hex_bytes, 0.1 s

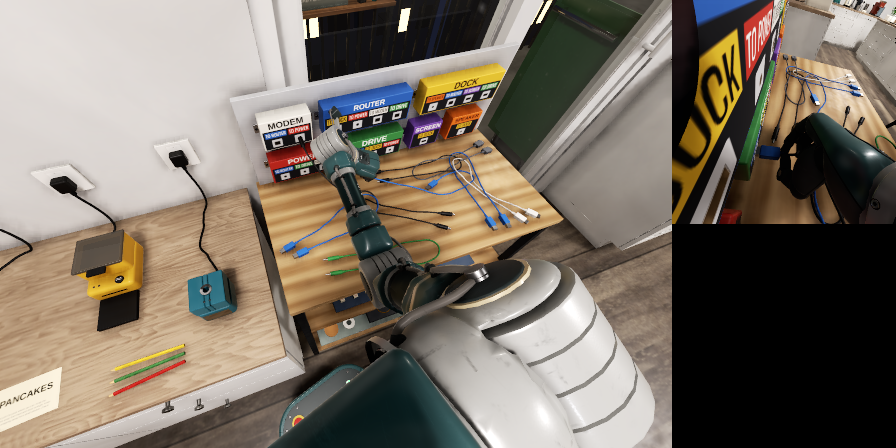R 74 615 588, -8 93 37, 99 5 10, 0, tips 15 38 106, 19 52 108, 6 45 62, -10 43 56, -22 42 51. Base. Head -34 57. Camera 664, 0 84 54, 100 0 0

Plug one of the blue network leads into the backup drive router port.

8177FD806807823801FFF800800800800800800800800800800800800800800800800800800800800
